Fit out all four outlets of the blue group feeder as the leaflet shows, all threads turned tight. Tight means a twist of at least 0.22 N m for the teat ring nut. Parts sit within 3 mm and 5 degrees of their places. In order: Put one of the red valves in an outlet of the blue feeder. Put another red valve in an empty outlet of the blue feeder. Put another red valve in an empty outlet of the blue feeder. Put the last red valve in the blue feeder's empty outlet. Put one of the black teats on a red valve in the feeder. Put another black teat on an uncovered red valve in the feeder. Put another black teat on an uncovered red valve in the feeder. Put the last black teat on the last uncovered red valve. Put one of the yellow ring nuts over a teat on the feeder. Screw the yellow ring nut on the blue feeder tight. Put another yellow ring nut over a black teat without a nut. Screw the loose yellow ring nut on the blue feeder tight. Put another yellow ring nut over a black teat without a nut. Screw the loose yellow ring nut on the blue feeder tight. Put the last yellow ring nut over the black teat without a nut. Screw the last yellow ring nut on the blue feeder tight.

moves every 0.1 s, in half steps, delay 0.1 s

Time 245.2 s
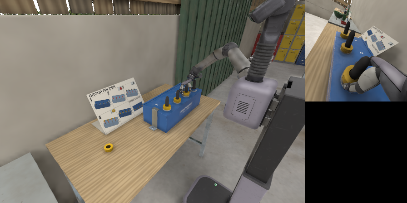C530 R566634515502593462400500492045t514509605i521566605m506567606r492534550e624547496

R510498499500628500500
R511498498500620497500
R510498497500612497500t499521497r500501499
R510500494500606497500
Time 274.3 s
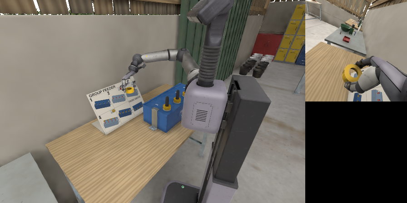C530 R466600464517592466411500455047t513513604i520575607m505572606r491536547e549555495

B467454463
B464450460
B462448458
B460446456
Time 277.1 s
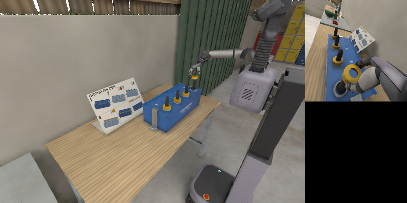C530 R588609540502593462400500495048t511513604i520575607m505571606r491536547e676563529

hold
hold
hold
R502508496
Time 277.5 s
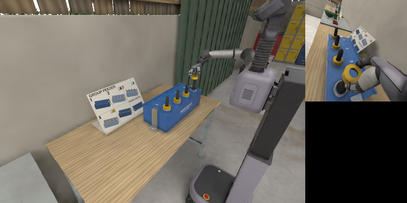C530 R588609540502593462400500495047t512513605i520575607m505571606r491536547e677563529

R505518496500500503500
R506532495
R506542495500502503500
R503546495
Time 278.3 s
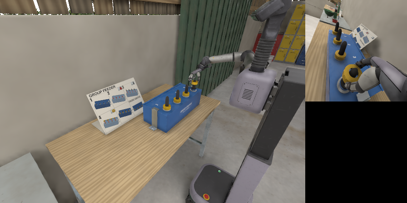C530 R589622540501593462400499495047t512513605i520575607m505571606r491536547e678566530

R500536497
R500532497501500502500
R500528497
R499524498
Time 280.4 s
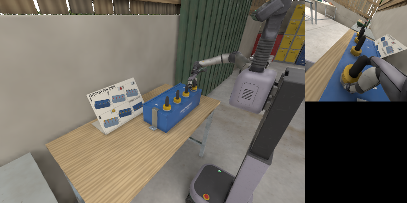C530 R588633540523593470421500439051t513509605i520572607m505574606r491536547e658569534

R494496487500370500500
R497498487500368500500i500498500
R500496487500368500500t499503500i500496500
R501496489502368499500i500495500
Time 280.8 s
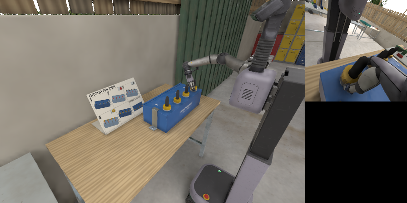C530 R587633539537593495489499401052t513508605i520571607m505574606r491536547e634571532

R503496492502368499500t499504500i500495499
R503496492503368500500i500494499e462454474
R506498495503368500500t499505500i500494499e475436474
R510498497502370499500i500492500e492432478
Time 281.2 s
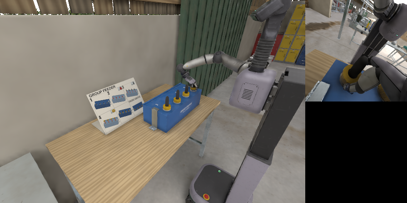C530 R587633539528593524564500424051t513508605i520569606m505574606r491536547e623567527

R510498497500370500500i499492500
R507498499500370500500i499491499
R507498499500368500500i499491499
R507498499500368500500t497506500
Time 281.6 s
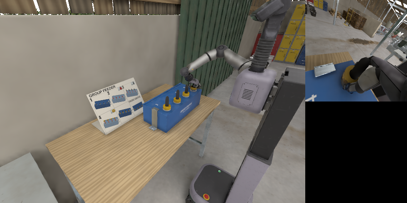C530 R588633539503593537600500493050t513509605i519568606m505574606r491536547e624556524

R507498499500368500500t498506499i500491499
R506498500500368500500
R507498499498368501500t496507499i500492499
R506498500498370501500t496508499
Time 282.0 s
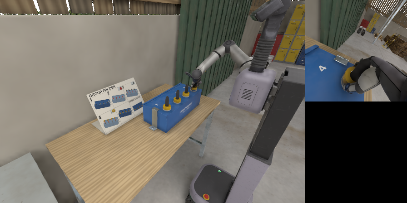C530 R588633540475593528573500568049t514508605i520564606m505574606r491536547e636548525

R504498499498370501500t495509499e647504511
R507498499500372500500t493509499
R506498500500374500500t494510499
R503500500500380500500t493511499i499494499
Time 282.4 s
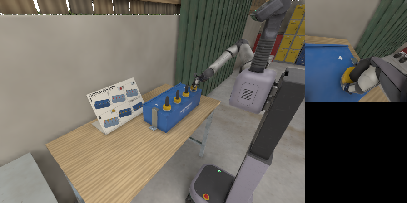C530 R588633540463593501503500600050t515507605i520564606m505574606r491536547e659547527

R500500503498388501500t494512499i499494499
R497498503500398503500t494513499
R495496504500406503500
R494496502501412502500
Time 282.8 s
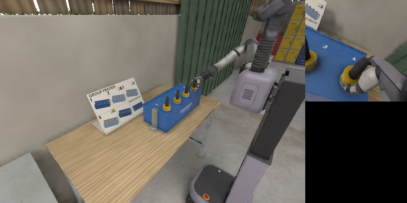C530 R588633539470593477440501580050t511509605i519567606m505574606r491536547e673546524

R495498507500412500500t497512499i500491499
R497498508500402500500t495513498i500490499
R494498505500388500500
R491498502500376500500t497514498e403530523
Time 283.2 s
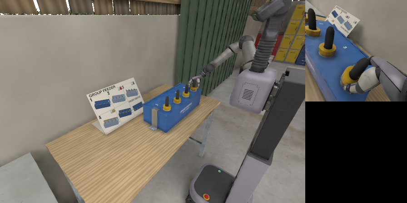C530 R588633539487593465406500534049t512508605i520566606m505574606r491536547e662540523

R490500503500370500500i499490499
R490500498499368498500i499489499
R490498495500370500500t496515498i499488499
R492500494499368498500t496515498
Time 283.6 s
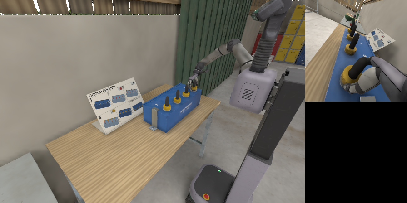C530 R587633540516593467410500457049t512509604i519567606m505574606r491536547e645546527

R495500488499368498500
R495498488499368498500t496515498i499486498
R500498487499368498500i499485498
R501498489499368498500i500484497
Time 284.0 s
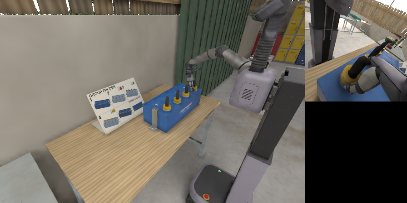C530 R587633539536593489469500405049t512510605i519569606m505574606r491536547e626556526

R501498489500370500500i500483497e430494455
R502498490500370500500t498514499
R502496490498372501500t496515498i500482497
R502496493500382500500
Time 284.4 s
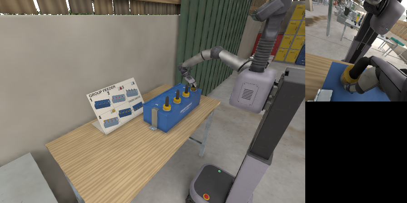C530 R588633539533593517546500411049t512510605i519568606m505574606r491536547e614557518

R503496495500396500500i499481497
R502496493500414500500
R498496491500432500500t493515498
R495496488498456501500
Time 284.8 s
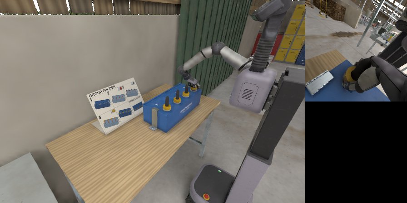C530 R589633540518593533589500454046t516511605i521564606m505574606r491536547e611549512

Rt490514498i498484497
hold
Rt491514497i497483496
Rt491514497i497482496
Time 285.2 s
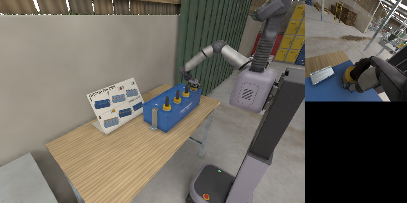C530 R588633540513593535594499467047t514511605i520566606m505574606r491536547e611546510

R497498490t491514497
hold
Rt494510498i500487497m500498499r500498506
R497498490500502500500t498503499i501495499m500495499r500498509
R497498490500506500500t499501500i500498500m500495500
R496498493501508502500i500499500m500495500
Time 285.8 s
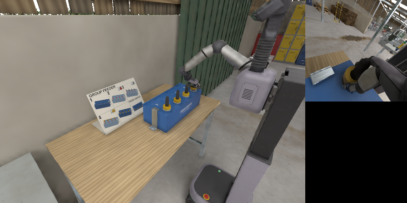C530 R588633540513593535594499467047t513510605i520567606m505572605r492534552e611546510

R498498494500512503500t499503500m500499500
R498498494500526503500t500511499i499493499m500496499r500500499
R496498495498548501500t501518497i498489498m500492498r500500497
R495498497500574500500t501522496i498487498m499490498
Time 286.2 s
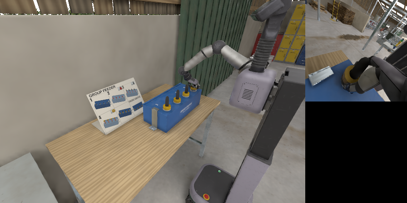C530 R588633539515593534592500461047t513510605i521568606m506570605r491534556e611547511

R495498497500596500500t501521496r500500498
R493498498501616502500r500500498
R494498500501628502500r500500498
R493498501500636500500r500500498
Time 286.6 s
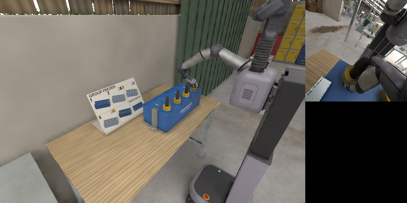C530 R588633539530593523560500420045t514511604i521568606m505569605r491534552e612554516

R494498502498638501500
R495498504498640501500r500500498
R497498505500640500500
R497498505500640500500
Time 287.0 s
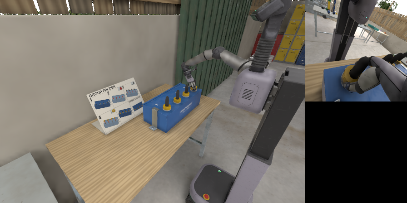C530 R588633539537593494483500401045t514511605i521568606m505569605r492534550e621558524

R497498505500640500500t499521496m500492499r500501498
R500498506498642501500e615438504
R500498506498642501500
R501498504500642500500
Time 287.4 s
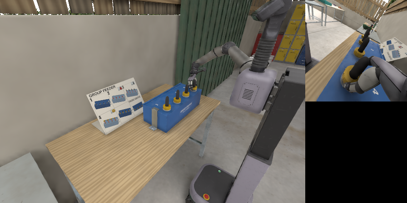C530 R588633539521593469416500446045t514510605i521567606m505569605r491535548e639550527

R501498504500642500500t498522496r500501499
R504498505498638501500
R505498503498632501500
R504500502497626500500
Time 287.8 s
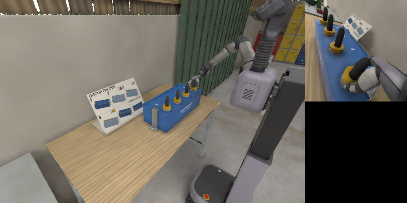C530 R588633539490593465404500526045t513509605i521566606m505568605r491536547e658541524

R506500500497618500500
R504500499497618500500
R506500498499622498500
R506500498499630498500
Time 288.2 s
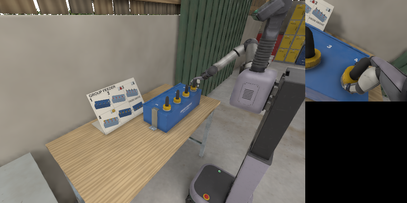C530 R588633539469593480445500584045t512509604i520566606m505568605r491536547e673547525

R505500496500636500500
R503500495501638502500t502523496i498491498m500494498
R502500493501640502500
R501500492500640500500
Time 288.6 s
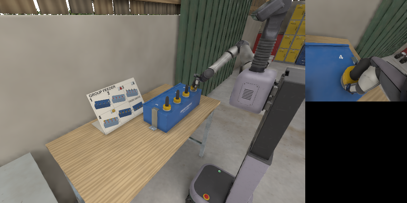C530 R588633539464593507521501598045t511509604i520565605m505568605r491536547e657549528

R501500492502640499500
R499500490502638499500
R498500491502638499500
R495498491499638498500
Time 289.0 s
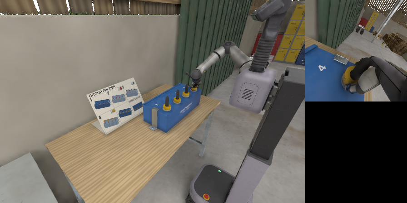C530 R588634540481593533587500549045t511510604i520566605m505569605r491536547e634551527

R493498492499638498500
R492498494500636500500
R493498495500634500500t503521497i499488499m500492499
R492498497500634500500
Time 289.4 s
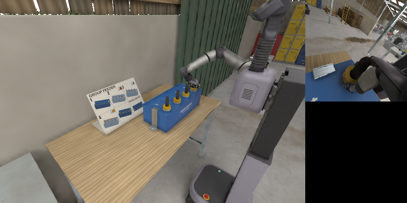C530 R588634539513593535594500467045t513511604i520567605m505569605r491536547e623559525

R492498499500634500500
R493498501500636500500
R494498502500636500500t499521496i498487498
R495498504500636500500
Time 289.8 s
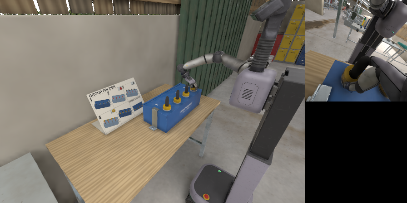C530 R588634539535593514539500408045t515511605i521568606m505569605r491536547e623567527

R497498505500636500500e598510534
R497498505500636500500
R500498506500636500500t497521496i498488498m500493499
R500498506501636502500
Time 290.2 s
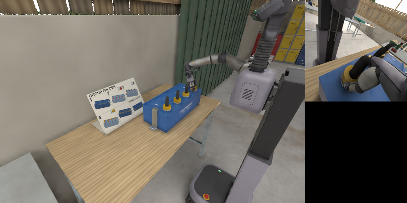C530 R588634539534592484458500409045t515510605i521567606m505569605r491536547e639569533

R502498506501634502500
R501498504501624502500
R501498504501612502500
R501498504501594502500
